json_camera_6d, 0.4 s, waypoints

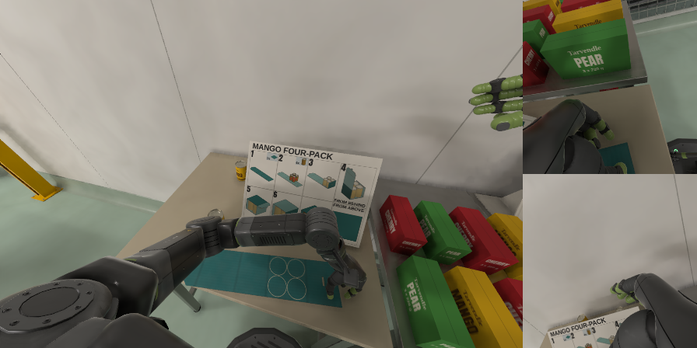R 297 -88 221, -72 3 69, 56 -56 61, 96, tips 15 -12 123, 21 106 124, 4 106 125, -13 107 122, -28 104 102. L 207 316 459, -16 92 35, -98 -11 -16, 20, tips 15 -22 125, 15 -70 126, 6 -44 75, -10 -40 66, -22 -39 59. Base. Head 23 39. Camera 575, -2 -76 -65
{"right": {"position": [0.297, -0.088, 0.221], "rotation": [-0.409, -0.827, -0.386, 0.560, -0.561, 0.609], "gripper": 0.096, "thumb": [0.015, -0.012, 0.123], "index": [0.021, 0.106, 0.124], "middle": [0.004, 0.106, 0.125], "ring": [-0.013, 0.107, 0.122], "little": [-0.028, 0.104, 0.102]}, "left": {"position": [0.207, 0.316, 0.459], "rotation": [0.104, 0.372, -0.922, -0.982, -0.110, -0.155], "gripper": 0.020, "thumb": [0.015, -0.022, 0.125], "index": [0.015, -0.070, 0.126], "middle": [0.006, -0.044, 0.075], "ring": [-0.010, -0.040, 0.066], "little": [-0.022, -0.039, 0.059]}, "base": [0.000, 0.000, 0.000], "head": [0.395, 0.673]}

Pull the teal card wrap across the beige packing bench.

{"right": {"position": [0.295, -0.089, 0.222], "rotation": [-0.410, -0.827, -0.386, 0.559, -0.562, 0.610], "gripper": 0.096, "thumb": [0.015, -0.012, 0.123], "index": [0.021, 0.106, 0.124], "middle": [0.004, 0.106, 0.125], "ring": [-0.013, 0.107, 0.122], "little": [-0.028, 0.104, 0.102]}, "left": {"position": [0.200, 0.331, 0.469], "rotation": [0.096, 0.382, -0.919, -0.982, -0.113, -0.150], "gripper": 0.017, "thumb": [0.015, -0.024, 0.125], "index": [0.014, -0.070, 0.126], "middle": [0.006, -0.044, 0.074], "ring": [-0.010, -0.040, 0.066], "little": [-0.022, -0.039, 0.059]}, "base": [0.000, 0.000, 0.000], "head": [0.395, 0.673]}
